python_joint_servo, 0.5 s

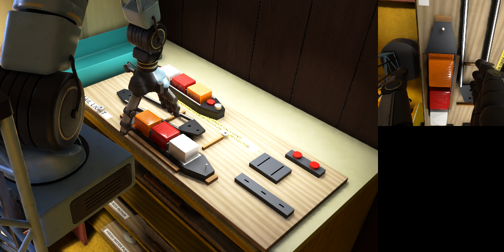R joints -29 38 -8 129 21 14 9, 513 186 82, 1 1 -100, 99 -12 1, 152, tips 0 -92 176, 30 89 178, 0 89 178, -30 89 178. Torso joints 637. Base. Camera -221 -559 827, 63 50 -60, 64 -76 4
arm.servo_j([-0.503, 0.659, -0.133, 2.254, 0.368, 0.239, 0.165])
arm.gripper.move(0.152)
arm.move_thumb(0.000, -0.092, 0.176)
arm.move_index(0.030, 0.089, 0.178)
arm.move_middle(0.000, 0.089, 0.178)
arm.move_ring(-0.030, 0.089, 0.178)
torso.move(0.637)
base.move(0.000, 0.000, 0.000)

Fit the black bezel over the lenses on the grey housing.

arm.servo_j([-0.541, 0.592, -0.178, 2.254, 0.345, 0.311, 0.189])
arm.gripper.move(0.122)
arm.move_thumb(0.000, -0.074, 0.177)
arm.move_index(0.030, 0.070, 0.179)
arm.move_middle(0.000, 0.069, 0.178)
arm.move_ring(-0.030, 0.069, 0.178)
